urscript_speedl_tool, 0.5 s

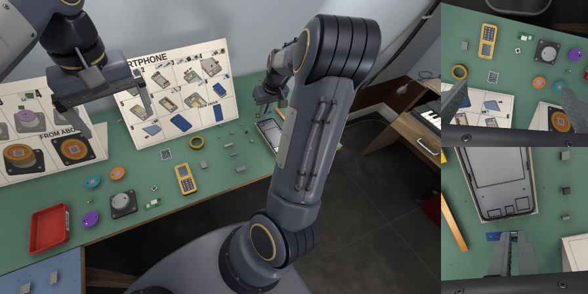R 167 564 571, -4 99 14, -96 0 -28, 8. L -201 301 279, 0 100 0, -87 0 -50, 110. Base. Camera 639, 0 82 58, 100 0 0

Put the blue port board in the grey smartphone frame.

speedl(in_tool([0.235, -0.025, -0.026, -0.01, 0.00, -0.12]), a=5) # right
rq_move(242) # right
speedl(in_tool([0.000, 0.000, 0.000, 0.00, 0.00, 0.00]), a=5) # left
rq_move(0) # left
set_base([0.000, 0.000, 0.000])
